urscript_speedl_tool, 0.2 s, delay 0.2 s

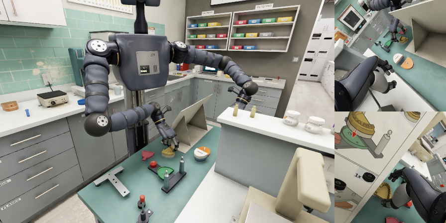R 16 505 705, 0 100 0, 72 -1 -70, 63, tips 15 8 124, 24 86 125, 7 86 125, -10 40 66, -21 39 59. L 326 396 737, 0 100 0, 87 0 50, 23, tips 15 -28 124, 24 -66 126, 6 -66 125, -10 -40 66, -21 -39 59. Base. Camera 566, 0 39 92, 100 -1 0

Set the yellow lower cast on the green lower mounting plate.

speedl(in_tool([-0.003, -0.003, 0.044, 0.03, -0.01, 0.02]), a=5) # right
rq_move(87) # right
set_thumb([0.000, 0.000, 0.000]) # right
set_index([0.000, 0.000, 0.000]) # right
set_middle([0.000, 0.000, 0.000]) # right
set_ring([0.000, 0.000, 0.000]) # right
set_little([0.000, 0.000, 0.000]) # right
speedl(in_tool([0.000, 0.000, 0.000, 0.00, 0.00, 0.00]), a=5) # left
rq_move(193) # left
set_thumb([0.000, 0.000, 0.000]) # left
set_index([0.000, 0.000, 0.000]) # left
set_middle([0.000, 0.000, 0.000]) # left
set_ring([0.000, 0.000, 0.000]) # left
set_little([0.000, 0.000, 0.000]) # left
set_base([0.000, 0.000, 0.00])
